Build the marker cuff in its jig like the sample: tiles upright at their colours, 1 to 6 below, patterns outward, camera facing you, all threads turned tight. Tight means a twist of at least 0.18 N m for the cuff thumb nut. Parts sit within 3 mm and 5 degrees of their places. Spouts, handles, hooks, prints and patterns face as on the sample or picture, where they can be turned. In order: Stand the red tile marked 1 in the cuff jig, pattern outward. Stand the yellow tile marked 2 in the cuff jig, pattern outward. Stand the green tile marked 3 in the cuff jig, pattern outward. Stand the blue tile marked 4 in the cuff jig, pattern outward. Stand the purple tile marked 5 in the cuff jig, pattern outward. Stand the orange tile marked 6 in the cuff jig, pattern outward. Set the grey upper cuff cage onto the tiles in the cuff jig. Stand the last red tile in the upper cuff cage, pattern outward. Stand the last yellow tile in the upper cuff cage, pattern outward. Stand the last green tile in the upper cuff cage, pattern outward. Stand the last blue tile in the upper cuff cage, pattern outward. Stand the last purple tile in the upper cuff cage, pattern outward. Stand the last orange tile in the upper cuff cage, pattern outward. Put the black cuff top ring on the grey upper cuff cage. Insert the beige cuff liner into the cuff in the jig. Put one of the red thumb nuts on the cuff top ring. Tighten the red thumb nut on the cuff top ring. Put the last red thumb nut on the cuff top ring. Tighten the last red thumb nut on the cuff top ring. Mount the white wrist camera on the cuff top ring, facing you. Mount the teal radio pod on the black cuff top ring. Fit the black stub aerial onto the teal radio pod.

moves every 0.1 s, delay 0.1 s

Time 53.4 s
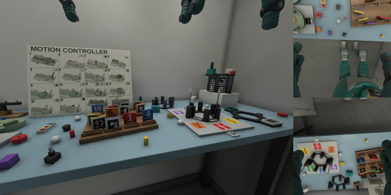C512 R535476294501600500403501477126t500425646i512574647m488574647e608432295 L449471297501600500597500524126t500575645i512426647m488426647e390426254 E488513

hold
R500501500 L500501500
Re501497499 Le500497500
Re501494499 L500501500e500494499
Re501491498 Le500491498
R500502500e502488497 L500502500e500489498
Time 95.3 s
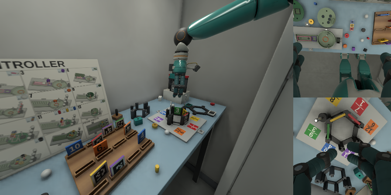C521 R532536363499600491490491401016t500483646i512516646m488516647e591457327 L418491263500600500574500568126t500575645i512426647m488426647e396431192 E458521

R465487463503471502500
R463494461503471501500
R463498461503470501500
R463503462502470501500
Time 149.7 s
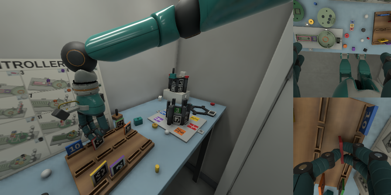C521 R457559317500600500408500539000t500491644i512507646m488507646e525474332 L418491263501600500574500568126t500575645i512426647m488426647e396431192 E458521

R501480500
R504468501
R509460503500501500500e512474504
R516458507501503500500
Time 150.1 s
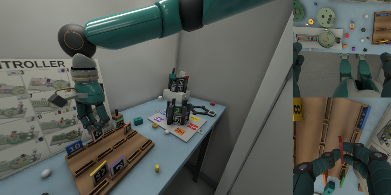C521 R458548318500600500408500539000t500491644i512507646m488507646e527469333 L418491263501600500574500568126t500575645i512426647m488426647e396431192 E458521

R524461509501504500500
R532466512500504500500
R538473515500505500500
R542481517500506500500
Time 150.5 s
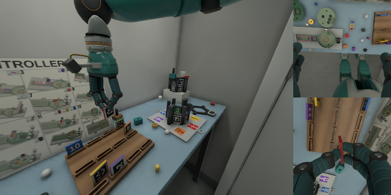C521 R470531323500600501411499545000t500491644i512507646m488507646e540458335 L418491263501600500574499568126t500575645i512426647m488426647e396431192 E458521

R543486518501507501500
R544491518501507501500e548488495
R545494518500506500500
R545496518500506500500
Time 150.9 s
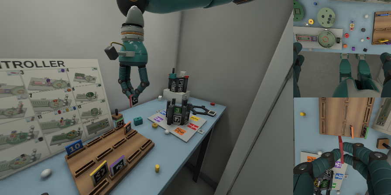C521 R489525331498600503416497554000t500491644i512507646m488507646e561453335 L418491263501600500574499568126t500575645i512426647m488426647e396431192 E458521

R546500518501507500500
R545500519501507501500
R545501519501507501500
R545502518501507501500
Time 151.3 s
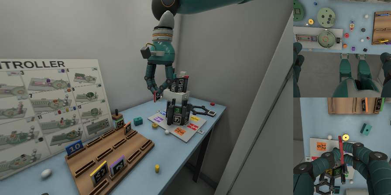C521 R510525339497600504422495562000t500491644i512507646m488507646e582451330 L418492263501600500574500568126t500575645i512426647m488426647e396431192 E458521

R545503518500507501500
R545505519500507500500
R544507519501506500500
R541511517501506501500
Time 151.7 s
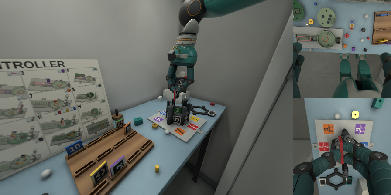C521 R530527347496600505429494570000t500491644i512507646m488507646e598449320 L418492263501600500574499568126t500575645i512426647m488426647e396431192 E458521

R536514515501506501500
R522516510
R509516504500501500500
R502511502
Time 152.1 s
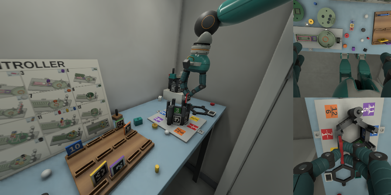C521 R543533352496600506433493574000t500491644i512507646m488507646e606448314 L418492263501600500574500568126t500575645i512426647m488426647e396431192 E458521

hold
hold
hold
R499501499
R499503499500501501500
